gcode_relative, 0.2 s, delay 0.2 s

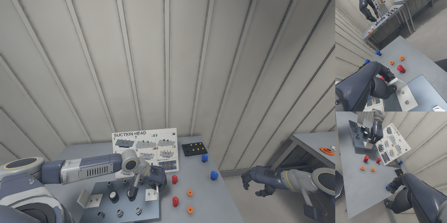R 419 -266 242, 0 0 -100, 50 87 0, 23, tips 15 28 125, 23 66 126, 6 65 125, -10 40 66, -22 39 60. L 366 137 144, -4 3 -100, -34 94 4, 4, tips 15 -36 124, 24 -55 125, 6 -55 125, -10 -43 56, -22 -42 51. Base. Camera 120 22 766, 82 21 -54, 25 -97 0

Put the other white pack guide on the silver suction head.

T1 G91 G1 X0.0 Y0.0 Z0.0 A0.0 B0.0 C0.0 S22.8
T2 G91 G1 X0.1 Y0.3 Z8.2 A0.0 B0.0 C-0.5 S11.2
T2 M100 (thumb) -0.1 3.1 0.1
T2 M100 (index) 0.4 -2.7 0.0
T2 M100 (middle) 0.1 -2.8 -0.1
